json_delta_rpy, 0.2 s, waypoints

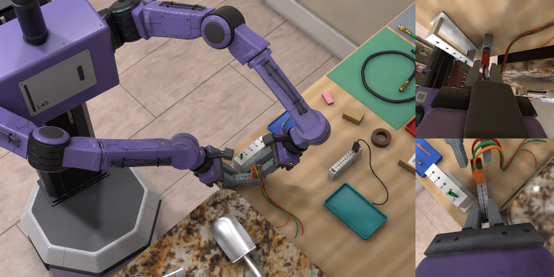R 508 284 38, 29 55 -78, 88 -47 0, 19. L 545 354 86, -27 -50 -82, 88 -48 1, 26. Camera 1248 -275 1701, -45 29 -84, 56 83 -1

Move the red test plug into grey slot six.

{"right": {"position": {"x": 1.0, "y": 1.5, "z": -12.0}, "rotation": {"roll": -0.7, "pitch": 0.2, "yaw": 0.0}, "grip": 0.00}, "left": {"position": {"x": 1.5, "y": -0.2, "z": -2.1}, "rotation": {"roll": -0.3, "pitch": 0.3, "yaw": -0.1}}}
